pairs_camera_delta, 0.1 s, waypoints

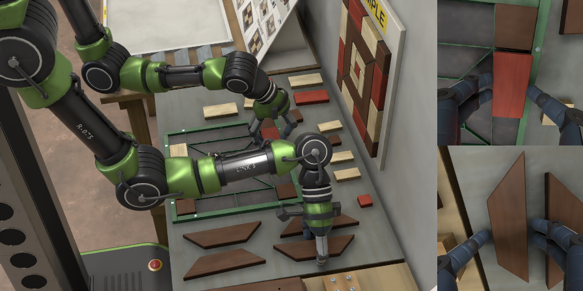R 211 219 1322, 7 72 69, -11 -69 72, 56, tips 0 -37 145, 12 36 147, -12 36 147. L 137 -18 1556, 8 72 69, 99 -15 4, 40, tips 0 29 145, 12 -28 146, -12 -28 146. Base. Camera 1107, -8 -72 -69

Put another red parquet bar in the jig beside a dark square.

R: position x=-1 y=+0 z=+0 rotation rx=-0.2 ry=-0.1 rz=-0.5 grip=+1 thumb thumb_x=+0 thumb_y=+0 thumb_z=+0 index index_x=+0 index_y=+0 index_z=+0 middle middle_x=+0 middle_y=-1 middle_z=+0 | L: position x=+0 y=+2 z=+2 rotation rx=+0.0 ry=-0.5 rz=-0.5 grip=-14 thumb thumb_x=+0 thumb_y=-9 thumb_z=-2 index index_x=+0 index_y=+8 index_z=-2 middle middle_x=+0 middle_y=+8 middle_z=-2 | base forward=+0 left=+0 turn_left=+0.0
